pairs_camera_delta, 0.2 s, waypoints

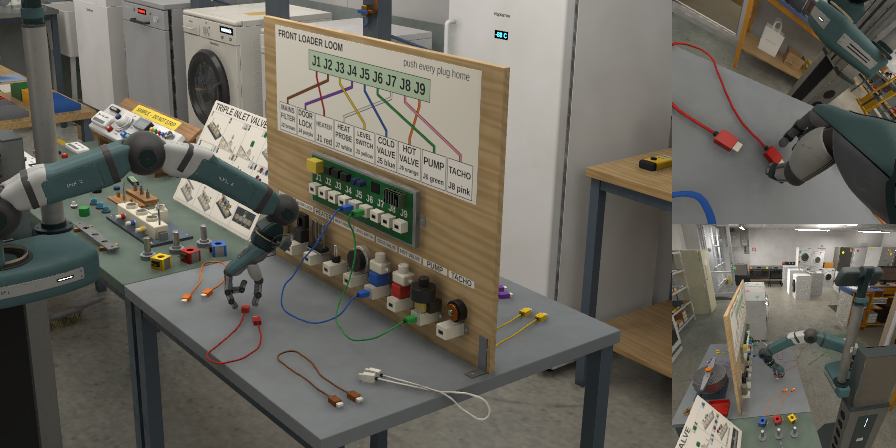R -216 184 2414, 8 97 23, -98 12 -13, 18, tips 15 23 124, 16 70 126, 7 43 74. Base. Camera 995, -1 -94 -33

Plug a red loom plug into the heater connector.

position x=+0 y=-6 z=-2 rotation rx=-0.1 ry=+0.0 rz=+0.0 grip=+1 thumb thumb_x=+0 thumb_y=+0 thumb_z=+0 index index_x=+0 index_y=+0 index_z=+0 middle middle_x=+0 middle_y=+0 middle_z=+0 | base forward=+0 left=+0 turn_left=+0.0
